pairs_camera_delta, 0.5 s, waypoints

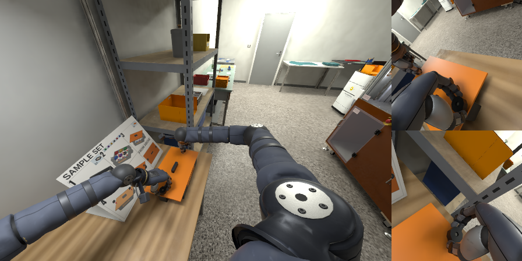R -78 116 799, 0 81 59, 0 -59 81, 25, tips 16 28 124, 24 67 125, 7 68 125, -9 41 57, -21 41 52. L -149 268 589, 0 81 59, -73 40 -55, 25, tips 15 -27 124, 24 -67 125, 6 -67 125, -10 -41 57, -22 -41 51. Base. Head -41 36. Camera 637, 0 -81 -59

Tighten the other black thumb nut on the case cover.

R: position x=+2 y=-1 z=+0 rotation rx=+0.1 ry=+34.6 rz=+24.7 grip=-15 thumb thumb_x=+0 thumb_y=+10 thumb_z=-3 index index_x=-1 index_y=-5 index_z=-1 middle middle_x=-1 middle_y=-7 middle_z=-3 ring ring_x=-1 ring_y=+2 ring_z=-1 little little_x=+0 little_y=+0 little_z=+0 | L: position x=+1 y=+0 z=-1 rotation rx=+0.2 ry=+34.9 rz=+25.0 grip=-15 thumb thumb_x=-1 thumb_y=-13 thumb_z=-4 index index_x=-1 index_y=+6 index_z=-2 middle middle_x=+0 middle_y=+7 middle_z=-3 ring ring_x=+0 ring_y=-1 ring_z=-1 little little_x=+0 little_y=+0 little_z=-1
